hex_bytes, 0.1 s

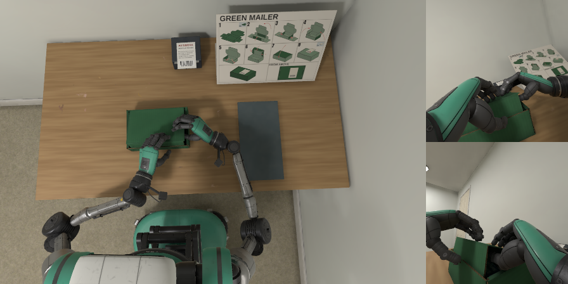R -137 1024 230, -93 36 4, -26 -76 59, 15, tips 14 31 124, 21 57 125, 2 63 124, -12 65 121, -27 65 109. L -167 1016 174, 44 69 58, 5 62 -78, 48, tips 15 -15 124, 21 -78 126, 4 -78 125, -12 -78 122, -27 -80 109. Base. Camera 1928, 0 98 18, 100 0 0

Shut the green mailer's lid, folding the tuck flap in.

7F77FC7ED800800800D7E800800800800800800800800800800800800800800800800800800800800800828800800800800800800800800800800800800800800800800800800
